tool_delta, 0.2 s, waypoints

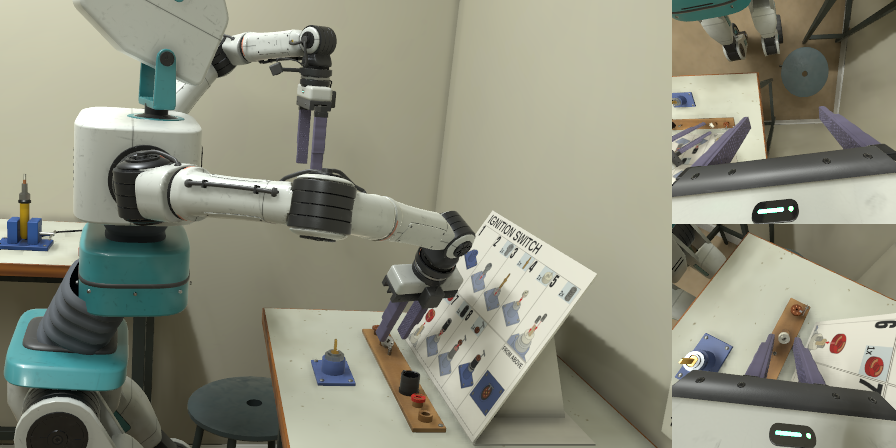R 148 495 1351, -25 85 47, 89 0 46, 36. L -38 244 1674, 0 100 0, -26 0 97, 128. Base. Camera 540, 2 22 98, 100 -8 0

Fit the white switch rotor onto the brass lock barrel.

R500500507500500500500 L500500500 B500500500
